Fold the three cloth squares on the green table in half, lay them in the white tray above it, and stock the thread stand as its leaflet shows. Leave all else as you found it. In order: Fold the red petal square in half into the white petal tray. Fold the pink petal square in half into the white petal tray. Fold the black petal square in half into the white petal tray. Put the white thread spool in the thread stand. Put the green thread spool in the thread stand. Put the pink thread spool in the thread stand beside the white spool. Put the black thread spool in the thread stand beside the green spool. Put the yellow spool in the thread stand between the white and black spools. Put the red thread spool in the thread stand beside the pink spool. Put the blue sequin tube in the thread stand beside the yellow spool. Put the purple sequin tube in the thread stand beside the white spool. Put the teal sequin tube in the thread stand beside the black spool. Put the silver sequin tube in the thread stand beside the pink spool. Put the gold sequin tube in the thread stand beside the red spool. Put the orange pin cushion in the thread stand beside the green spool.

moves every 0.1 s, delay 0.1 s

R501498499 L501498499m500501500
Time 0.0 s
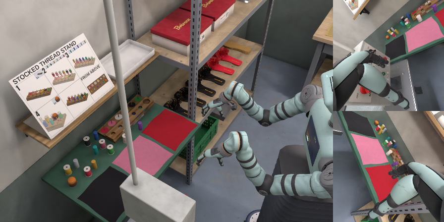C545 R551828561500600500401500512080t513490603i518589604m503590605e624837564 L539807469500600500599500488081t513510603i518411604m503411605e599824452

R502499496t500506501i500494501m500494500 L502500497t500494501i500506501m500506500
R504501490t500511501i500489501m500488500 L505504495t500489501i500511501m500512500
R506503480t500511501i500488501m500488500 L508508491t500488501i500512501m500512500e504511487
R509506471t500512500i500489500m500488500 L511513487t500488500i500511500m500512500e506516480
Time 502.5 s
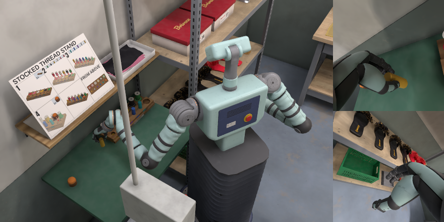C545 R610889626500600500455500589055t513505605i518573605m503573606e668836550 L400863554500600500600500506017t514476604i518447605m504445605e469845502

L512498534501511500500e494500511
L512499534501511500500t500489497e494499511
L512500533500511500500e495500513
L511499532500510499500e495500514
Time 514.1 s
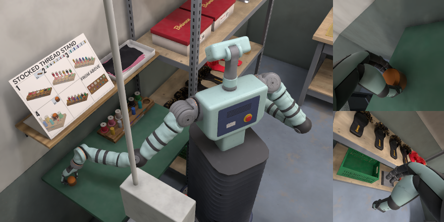C545 R610889626500600500455500589055t513505605i518573605m503573606e668836550 L364881500501600500588499548039t513486604i518435605m503434606e457831496

L509479514500503500500e506501492
L515482523500505500500
L520485531500506500500
L523486536501507500500
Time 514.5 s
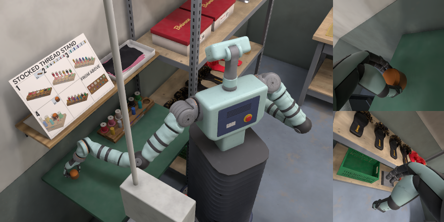C545 R610889626500600500455500589055t513505605i518573605m503573606e668836550 L369873507500600500590500544039t513486604i518435605m503434606e459833493

L525488538501508500500
L525488539500508500500
L525487539500508499500
L525487539500508499500e505508507
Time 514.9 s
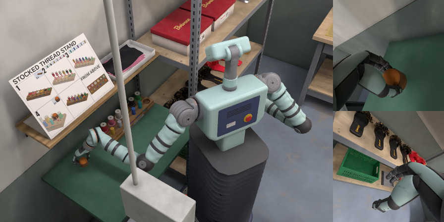C545 R610889626500600500455500589055t513505605i518573605m503573606e668836550 L381868525500600500595500531039t513486604i518435605m503434606e466839495

L525487539500508499500
L525487539501508499500
L525489539501509500500
L525491539500510500500
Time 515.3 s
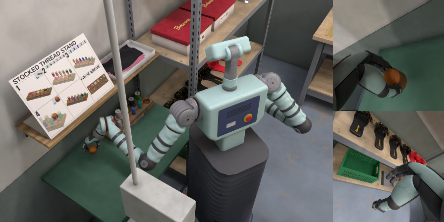C545 R610889626500600500455500589055t513505605i518573605m503573606e668836550 L390863539500600500598500521039t513486604i518435605m503434606e467842498

L525492538500512499500
L525494536500513499500
L525496536500514500500e501503507
L525497536501514500500
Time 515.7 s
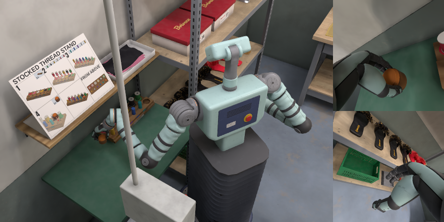C545 R610889626500600500455500589055t513505605i518573605m503573606e668836550 L402861556500600499600500503039t513486604i518435605m503434606e469846503

L525497535501514499500
L525497536500514499500
L524496536500514500500
L524496535501514500500
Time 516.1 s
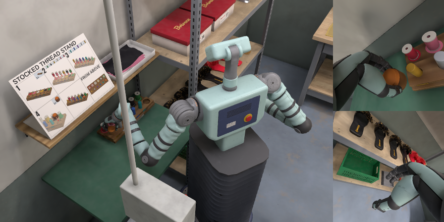C545 R610889626500600500455500589055t513505605i518573605m503573606e668836550 L413860571500600499598500482039t513486604i518435605m503434606e469847508

L524496535501514499500
L524497534500514499500e496500514
L522498532500514500500
L519498531501514500500
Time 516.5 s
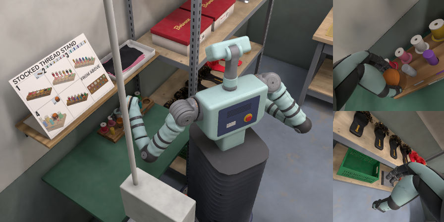C545 R610889626500600500455500589055t513505605i518573605m503573606e668836550 L424859586500600499592500461039t513486604i518435605m503434606e469848514

L518498530501514499500
L518498529500514499500
L518498530501514500500
L518498530501514500500
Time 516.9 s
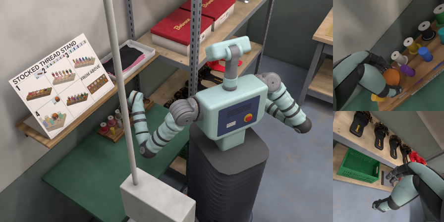C545 R610889626500600500455500589055t513505605i518573605m503573606e668836550 L432859600501600499582499442039t513486604i518435605m503434606e467848521

L519498529500514500500
L519498529500514500500
L518498529501514500500
L517498529501514500500
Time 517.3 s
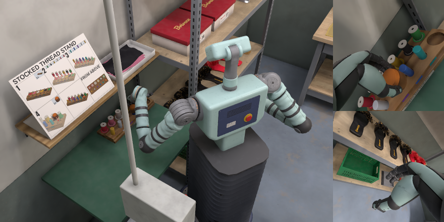C545 R610889626500600500455500589055t513505605i518573605m503573606e668836550 L441859613500600499568500426039t513486604i518435605m503434606e465847528

L517499530501514499500
L517499530501514499500
L517499532500514500500
L516500533500514500500t502485498i499509499m501505499
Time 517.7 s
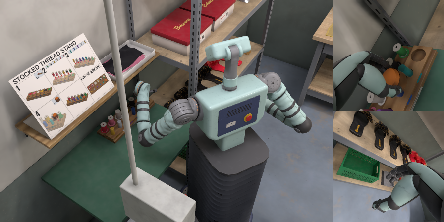C545 R610889626500600500455500589055t513505605i518573605m503573606e668836550 L448860626501600500550499413039t513486604i518435605m503434606e464845537

L514501533501513500500
L513502532501513500500
L512504528501511500500
L509507521501508500500
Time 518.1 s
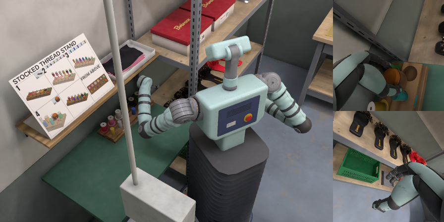C545 R610889626500600500455500589055t513505605i518573605m503573606e668836550 L455861641500600499532499405039t514486605i518434606m504434606e464842548

L506511514501506500500
L504512509
L503509505500502500500
L502506502
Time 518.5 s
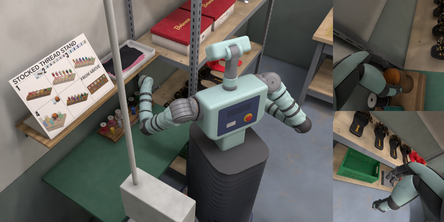C545 R610889626500600500455500589055t513505605i518573605m503573606e668836550 L457866647500600500525500403039t514486605i518434606m504434606e465841553

hold
L500499499
L500498499501500500500
Lt500486497
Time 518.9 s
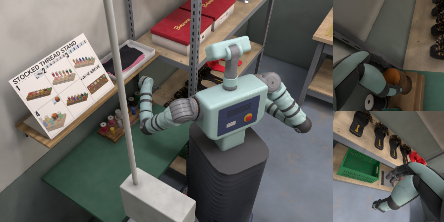C545 R610889626500600500455500589055t513505605i518573605m503573606e668836550 L458868648500600500524500403039t514486605i518434606m504434606e466841554

hold
hold
hold
L500498498
L500498497
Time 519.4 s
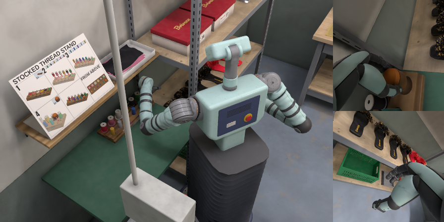C545 R610889626500600500455500589055t513505605i518573605m503573606e668836550 L458868648500600500524500403039t514486604i518434606m504434606e466841554

hold
L500498499
hold
hold
L500500499
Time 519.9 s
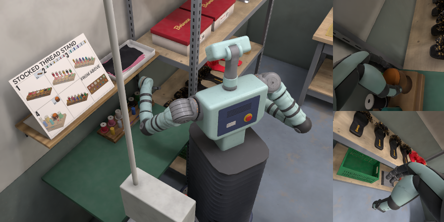C545 R610889626500600500455500589055t513505605i518573605m503573606e668836550 L457868647500600500524500403039t514486604i518434606m504434606e466841553

L500502499
L500504499
L499507500
L499508500
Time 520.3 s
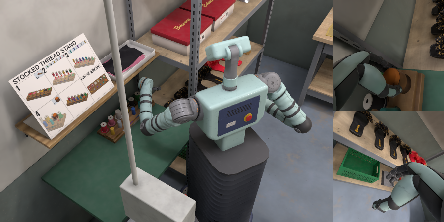C545 R610889626500600500455500589055t513505605i518573605m503573606e668836550 L457870647500600500524500403039t514486604i518434606m504434606e466841553

L499508499
L500507499
L500505499
L500505499
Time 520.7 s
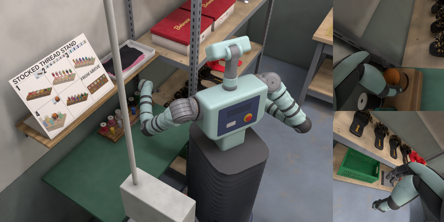C545 R610889626500600500455500589055t513505605i518573605m503573606e668836550 L457874648500600500524500403039t514486604i518434606m504434606e467842553

L501505499
L501504499
L500503499
L500503499
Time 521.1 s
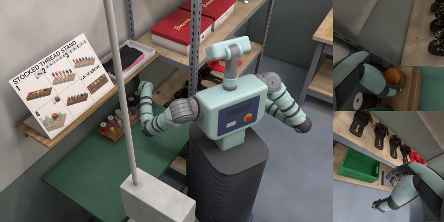C545 R610889626500600500455500589055t513505605i518573605m503573606e668836550 L457877648500600500524500403039t514486604i518434606m504434606e467843552

L500503499
L500502500
L501500500
L501499499
